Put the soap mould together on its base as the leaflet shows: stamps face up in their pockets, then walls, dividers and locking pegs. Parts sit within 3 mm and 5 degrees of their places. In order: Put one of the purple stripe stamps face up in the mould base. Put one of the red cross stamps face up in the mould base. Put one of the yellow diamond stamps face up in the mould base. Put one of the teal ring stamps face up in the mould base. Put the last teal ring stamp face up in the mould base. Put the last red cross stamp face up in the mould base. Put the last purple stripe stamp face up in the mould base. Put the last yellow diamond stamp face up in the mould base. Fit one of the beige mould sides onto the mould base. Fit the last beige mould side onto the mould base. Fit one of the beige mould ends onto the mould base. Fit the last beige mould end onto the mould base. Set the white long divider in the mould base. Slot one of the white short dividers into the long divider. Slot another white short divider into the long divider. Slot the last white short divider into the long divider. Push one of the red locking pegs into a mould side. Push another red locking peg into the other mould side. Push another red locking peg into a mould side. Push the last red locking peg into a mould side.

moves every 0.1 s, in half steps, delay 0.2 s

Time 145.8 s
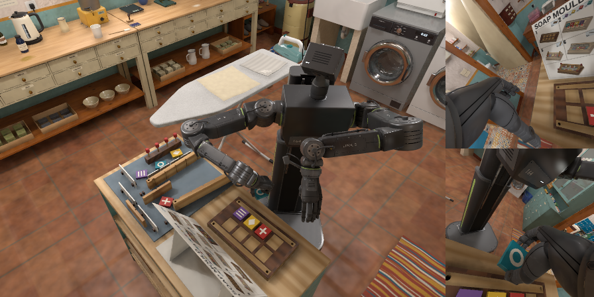C544 R534742430501600501590499543049t512508604i520569605m505569605r492535547l482535543e468701474 L562712395500600500507500600081t513510603i518411604m503410605r489410602l476412586e640659426

R543518371498472502500e587446368 Le498500500
R544534377496472502500e598454379
R539558393496474502500e599478393
R532574412496476500500e594496412
R522584440496478500500e580506433
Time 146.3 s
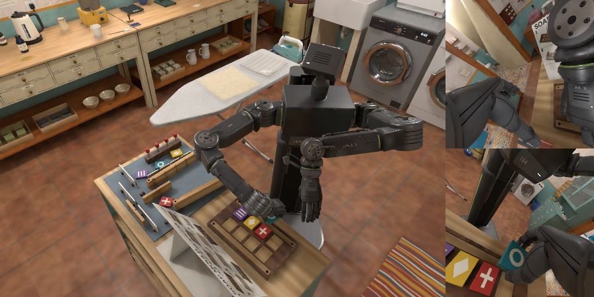C544 R543747405500600501580499559049t512508604i520569605m505569605r492535547l482535543e485692448 L562712395500600500507500600081t513510603i518411604m503410605r489410602l476412586e640659426

R514582463496480500500e563514452
R507572482496484500500e544520469
R504556494
R502534498498494500500
R502518502
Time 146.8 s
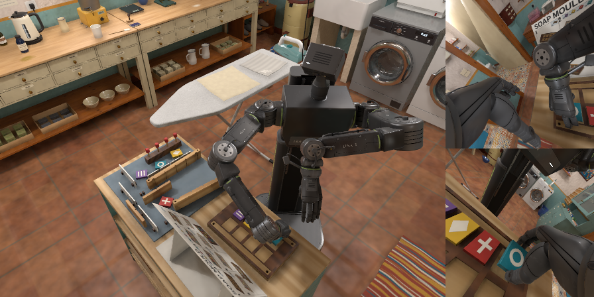C544 R545762396500600500572499569049t512508604i520569605m505569605r492535547l482535543e496694438 L562712395500600500507500600081t513510603i518411604m503410605r489410602l476412586e640659426

hold
hold
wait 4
Rt503524496r499501499
hold
hold
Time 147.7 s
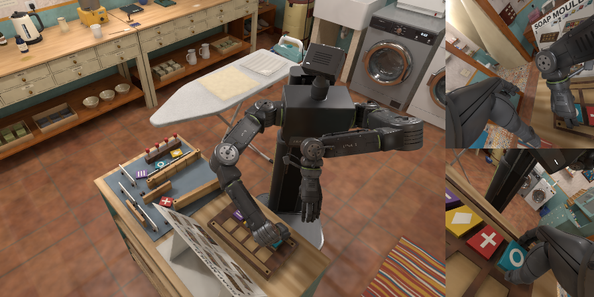C544 R545765396500600500571500570049t512508604i520569605m505569605r492535547l482535543e497696438 L562712395500600500507500600081t513510603i518411604m503410605r489410602l476412586e640659426

R502502502500502502500
R504508502502502504500
R504512504
R504514504
R502512504
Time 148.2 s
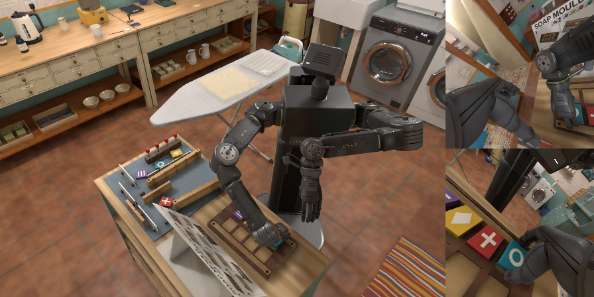C544 R545766396499600501572500569049t514508604i520569605m505569605r491536547l481535543e498696437 L562712395500600500507500600081t513510603i518411604m503410605r489410602l476412586e640659426

R502512502
R502508502
hold
Rt500524496
R502500502
